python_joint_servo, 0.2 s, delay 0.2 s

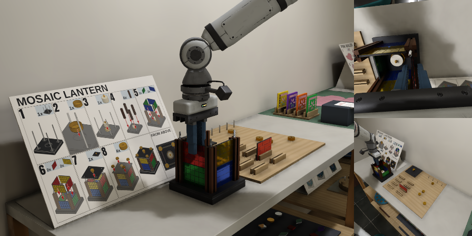R joints -33 44 81 0 55 42, 587 341 123, 0 0 -100, 15 99 0, 18. Torso joints 544. Camera 119 1107 423, 55 -80 -24, -83 -56 -2
arm.servo_j([-0.574, 0.760, 1.421, -0.001, 0.962, 0.725])
arm.gripper.move(0.018)
torso.move(0.544)

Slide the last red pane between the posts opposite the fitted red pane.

arm.servo_j([-0.555, 0.681, 1.428, 0.000, 1.034, 0.780])
